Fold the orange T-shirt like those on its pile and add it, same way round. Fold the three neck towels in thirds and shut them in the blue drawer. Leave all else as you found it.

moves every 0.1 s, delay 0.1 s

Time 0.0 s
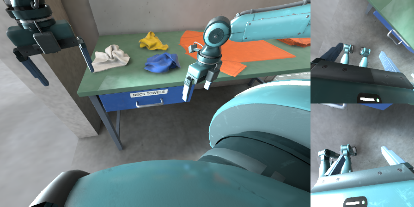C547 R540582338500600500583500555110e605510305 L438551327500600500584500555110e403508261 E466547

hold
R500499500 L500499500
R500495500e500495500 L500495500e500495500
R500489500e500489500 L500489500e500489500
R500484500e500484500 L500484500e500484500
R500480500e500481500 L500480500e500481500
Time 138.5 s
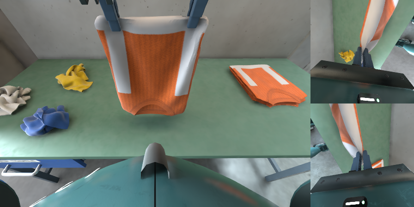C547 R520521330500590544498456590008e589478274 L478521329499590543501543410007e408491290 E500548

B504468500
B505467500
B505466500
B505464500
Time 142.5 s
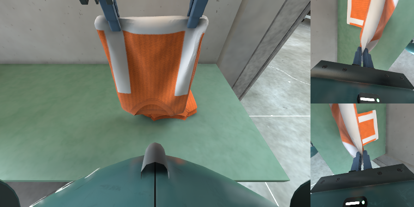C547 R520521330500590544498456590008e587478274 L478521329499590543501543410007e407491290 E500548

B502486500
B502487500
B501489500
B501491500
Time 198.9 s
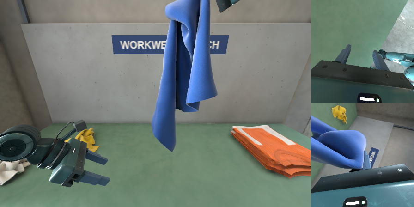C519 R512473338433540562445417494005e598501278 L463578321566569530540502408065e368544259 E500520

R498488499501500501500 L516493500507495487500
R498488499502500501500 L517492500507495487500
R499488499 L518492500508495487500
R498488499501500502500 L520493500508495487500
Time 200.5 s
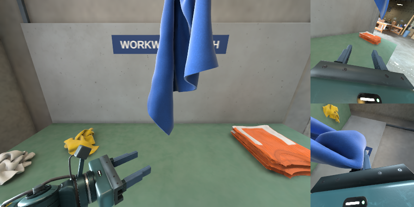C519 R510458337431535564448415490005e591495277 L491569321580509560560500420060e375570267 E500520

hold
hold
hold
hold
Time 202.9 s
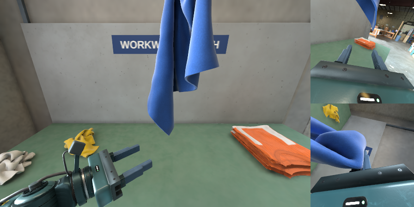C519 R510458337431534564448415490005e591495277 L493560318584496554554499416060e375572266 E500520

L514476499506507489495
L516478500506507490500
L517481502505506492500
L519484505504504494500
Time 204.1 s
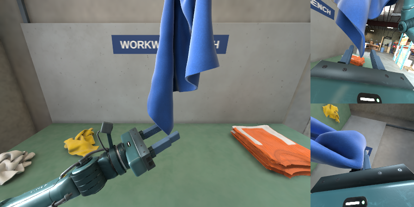C519 R510458337431534564448415490005e591495277 L512543323587469538540500408050e396586283 E500520

hold
hold
L499499500500500500487
L499498500500500500474
hold
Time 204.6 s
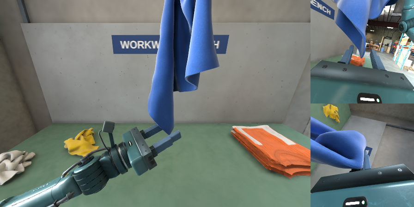C519 R510458337431534564448415490005e591495277 L512543323587469538540500408048e396586284 E500520

L500499500
hold
hold
L500500500500500500476
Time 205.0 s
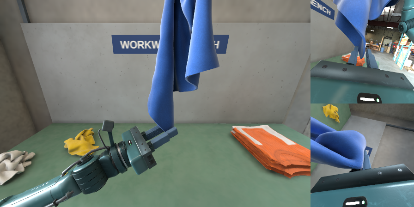C519 R510458337431534564448415490005e591495277 L512542323587469538540500408024e396585284 E500520

hold
hold
hold
hold
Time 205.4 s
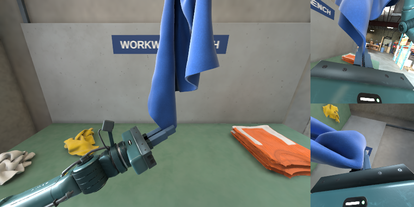C519 R510458337431534564448415490005e591495277 L512542323587469538540500408003e396585284 E500520

hold
hold
hold
hold
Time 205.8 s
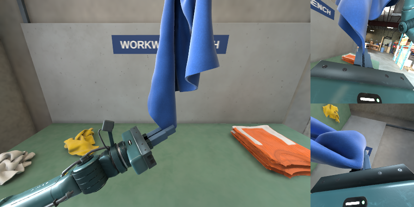C519 R510458337431534564448415490005e591495277 L512542323587469538540500408003e396585284 E500520

R503500499 L497498500499501502500
R507501499 L493497500498501504500
R511502499499500499500 L489495500497502506500
R514503499 L486493500497502509500
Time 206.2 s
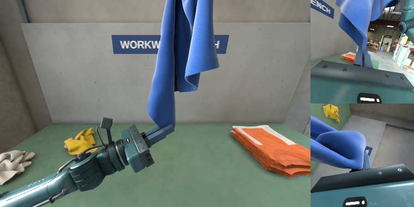C519 R511458337431534564448415490005e592495277 L511541323589472537539500408003e393581284 E500520

R516505498499499498500 L483492500497502511500
R517506498498499498500 L483492500496502511500
R516506498498500498500 L484491500496502511500
R514506499 L486492500496502510500
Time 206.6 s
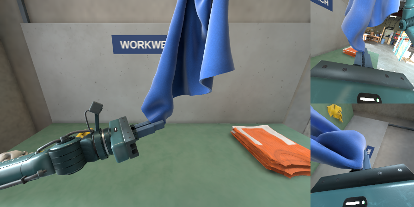C519 R518460336432538563446416492005e595497276 L504538323593487536536501407003e382558283 E500520

R512506499499500499500 L488493500497502509500
R512505499498500498500 L488492501497502508500
R511505498e507501495 L489492501497501508500
R511506498499500498500 L489492500497501508500
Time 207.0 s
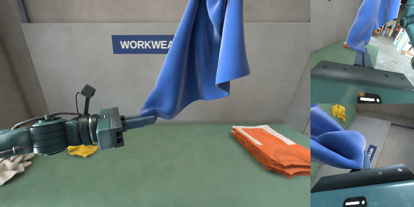C519 R524463335433541562444417495005e599499274 L497534324594503533533501406003e377529273 E500520

R512507499 L490492500497502509500
R513509500498499498500 L488491501496502510500e510451475
R516511500498499498500 L485489502495502513500e514451472
R517512499498500498500 L484488501495502514500e518454473
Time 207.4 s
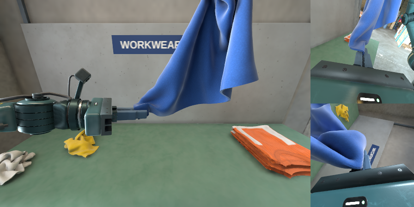C519 R530466335434544561442418496005e603502273 L492531324594517530531500405003e381508263 E500520

R518513499497501497500 L485486501495502515500e519460476
R518515499496501497500 L486486501495502515500e519469482
R518518500494502497500 L485485502496503515500e518475486
R518520500493502497500 L485484502496503515500e517480490
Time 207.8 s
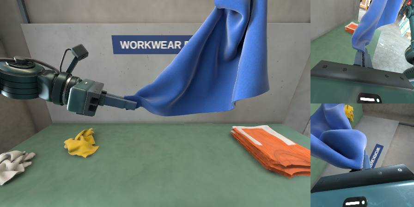C519 R537472335436549560440420501005e608506271 L485525324588540526528500404003e389494254 E500520

R518522500493502497500 L486483501496503515500e515484495
R518524500493502498500 L487483501496503515500e514487499
R518525500493503498500 L488483502497503514500e514489503
R517526500493503497500 L489484502497502514500e515491506
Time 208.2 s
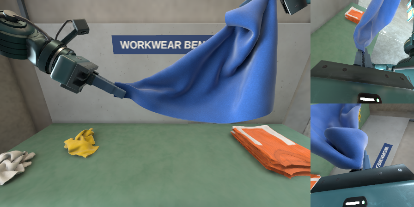C519 R544481334439555557438422509005e611509270 L480518325579558520524501403003e393489252 E500520

R515526500493503497500 L490484502496502515500e516492509
R512526500493502498500 L492485501496503515500e518492512
R509525500493502498500 L494486501496503514500e519492514
R508527500492503497500 L497485502496503514500e521493516
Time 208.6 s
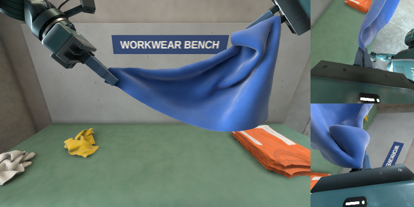C519 R551493334444563553436426520005e616515268 L475510326563576513520500402003e403484257 E500520

R506528500491503496500 L499485502497503515500e523493517
R505531500490503495500 L500485502498503515500e525494517
R504532499490504495500 L500485501498502515500e526495517
R503531499490504495500 L500486501497502515500e527497518
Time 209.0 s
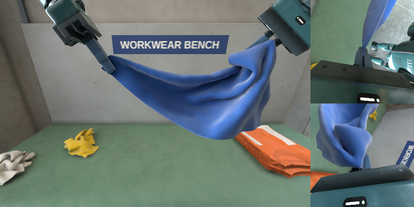C519 R553504334449572547434432531005e618517267 L475505326548588508517500401003e410482262 E500520

R503530498490504495500 L500486502497503515500e529498519
R502529498491503495500 L500489502498503513500e527500517
R501525499493502496500 L500492501498502511500e524500513
R501518499494502497500 L500494500498501509500
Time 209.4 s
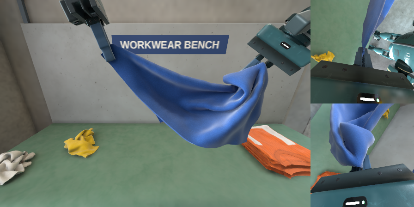C519 R555518333456581539431442543005e619519267 L475499327528596504513500401003e422481270 E500520

R501513499495502498500 L500495501499501507500
R500508499 L500497500500501504500
L500499500
hold
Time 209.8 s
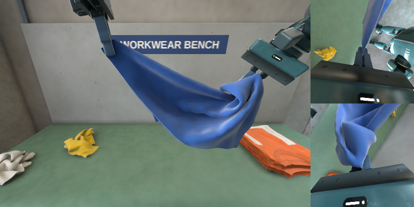C519 R555524333459584535431447549005e619520268 L475497327518598502512500401003e429481272 E500520

hold
hold
hold
R500500500
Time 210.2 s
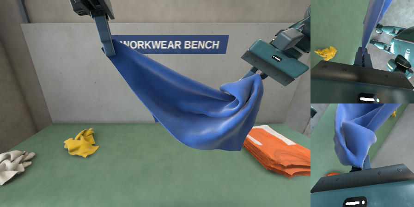C519 R555524333459584535431447549005e619520268 L475497327518598502512500401003e429481272 E500520

hold
hold
hold
R500500500499500499509
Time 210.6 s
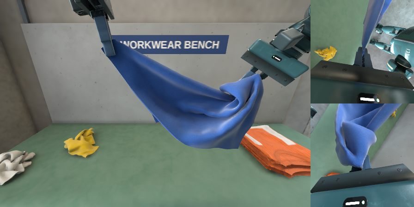C519 R555524333459584535431447548005e619520268 L475497327518598502512500401003e429481272 E500520

hold
R500499499500500500510
R501499499501500501507
R501499499501500500511
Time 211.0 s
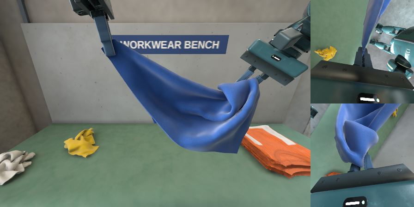C519 R555524333460585535431447549016e619520268 L475497327518598502512500401003e429481272 E500520

R500499499500500500500
R500498499500500500523
R501497499
R502497499
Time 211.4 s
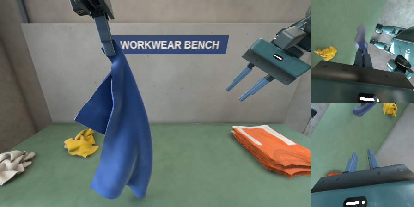C519 R555523333460585535431447549035e619520268 L475497327518598502512500401003e429481272 E500520

R501497499
R502497499500500500520
R506496499499502502500
R512494499499505505500
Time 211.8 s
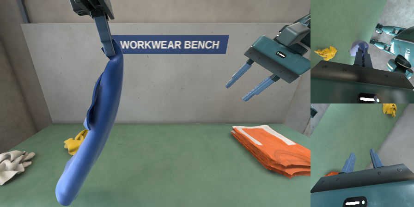C519 R556522332460584535431447549053e619520267 L475497327518598502512500401003e429481272 E500520

R521493499498508508500
R531492499498509511504
R529494499498509512500
R520496499497509512500
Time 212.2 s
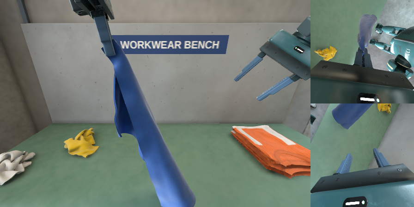C519 R566519332453579538445439558064e624525262 L475497327518598502512500401003e429481272 E500520

R508500498495509513500e508508487
R500505497495507514500
R497510494495506514500
R496514493494506514496
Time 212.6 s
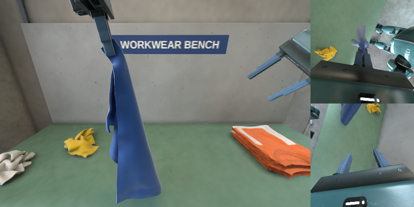C519 R569519330442571540465434567064e627529256 L475496327518598502512500401003e429481272 E500520

R494516492494506514500
R493518490494506514500
R493521489494506514500
R492522489494506514500
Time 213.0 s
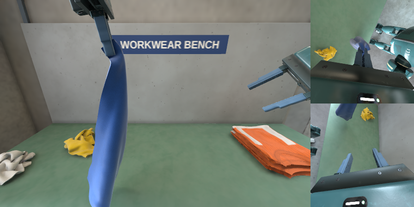C519 R567526327433563540484435574060e630535250 L475496327518598502512500401003e429481272 E500520

R491522490494506514500
R491522490494506514500
R493516492496504510500
R497507496
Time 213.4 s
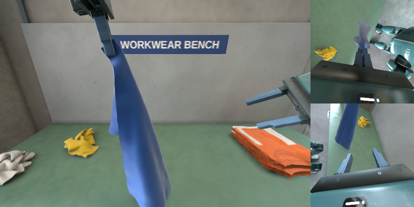C519 R562536322424550542506441581060e633544238 L475496327518598502512500401003e429481272 E500520

hold
R500500501
R500500501500500500500
R500500500
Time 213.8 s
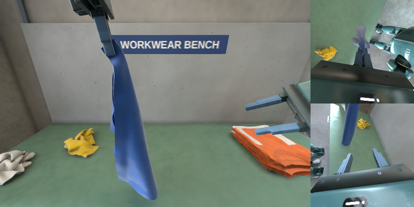C519 R562537322423548542508442581060e633544237 L475496327518598502512500401003e429481272 E500520

Re501501500
Re501501500
Re501501500
Re501501500
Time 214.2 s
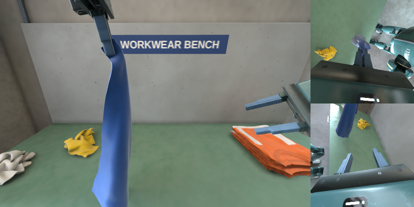C519 R562537322423548542508442581060e633544238 L475496327518598502512500401003e430481272 E500520

Re501501500
Re501500500
Re501500500
Re501501500
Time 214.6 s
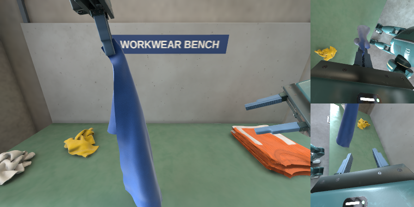C519 R562537322423548542508442581060e633544238 L475496327518598502512500401003e430481272 E500520

Re501501500
Re500500501
Re500500500
Re501500500
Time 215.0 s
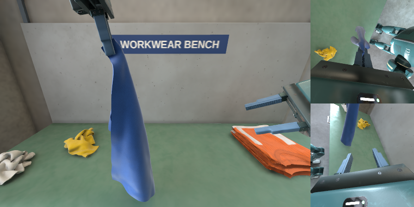C519 R562537322423548542508442581060e633544238 L475496327518598502512500401003e430481272 E500520

Re501501501
Re500501501
R500501500e493549532 Le500500500
Re489560541
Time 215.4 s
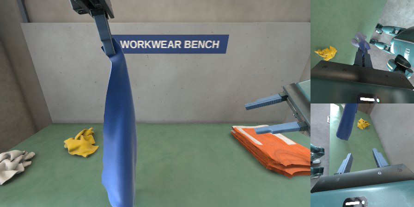C519 R562537322423549542507442581060e633544240 L475496327518598502512500401003e430481272 E500520

R501508499498502505496e488572534
R505517496496507514500e487583516
R508525494493512521500
R509529493491516525500
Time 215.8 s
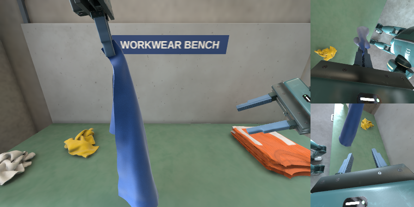C519 R555538321422550537502442582056e631556249 L475497327518598502512500401003e429481272 E500520

R507532493488516527500
R503532494486514527500
R495530496486509524500
R485524498488503518500
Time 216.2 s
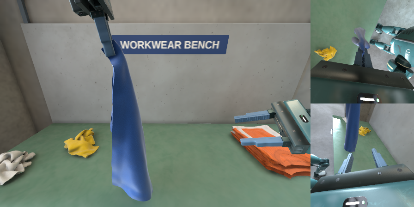C519 R554548319415531543528458586056e624582243 L475497327518598502512500401003e429481272 E500520

R478517499490499514500
R477515499491498514500
R477515499491499514500
R476514499491499513500
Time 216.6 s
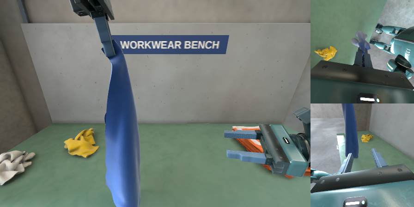C519 R546554318410518539535476591056e620590242 L475497327518598502512500401003e429481272 E500520

R476512499492499512500
R478510499493499511500e490514499
R483506500495499509494e492510499
R488504500496500506500e493508500
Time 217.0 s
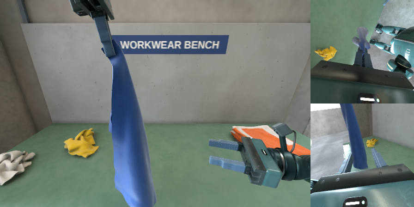C519 R535559318407504537536496593055e614598241 L475496327518598502512500401003e429481272 E500520

R492503500498500503500e495505500
Re498502500
R500500500500500501500
hold
